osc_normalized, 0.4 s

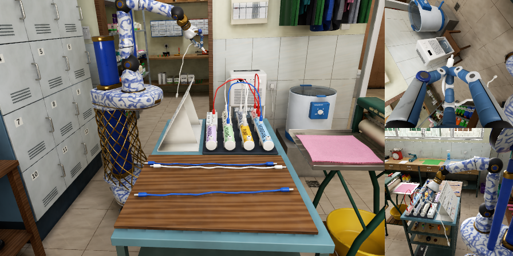R 408 278 1214, 19 64 -75, -67 -47 -58, 0, tips 0 -8 148, 5 3 146, -8 7 148. Base. Camera 1310 -1199 1345, -52 77 -37, 84 54 -4

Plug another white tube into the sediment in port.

[0.000, 0.000, 0.000, 0.000, 0.000, 0.000, 1.00, 0.000, 0.000, 0.000, 0.000, 0.000, 0.000, 0.000, 0.000, 0.000, 0.012, 0.110, -0.085]
